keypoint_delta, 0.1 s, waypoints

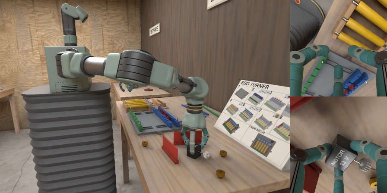R 186 355 665, 0 100 0, 65 0 -76, 40, tips 0 -21 147, 28 15 146, -27 16 146. L -137 224 1314, 0 100 0, 26 0 97, 39, tips 0 27 146, 24 -14 147, -24 -14 146. Base. Camera 387, 0 21 98, 100 2 0

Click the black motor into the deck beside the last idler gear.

R500477501509501490491501511t500511496i479492491m522490490 L500500499499500496502500505t500500500i500500500m500500500 B500499500
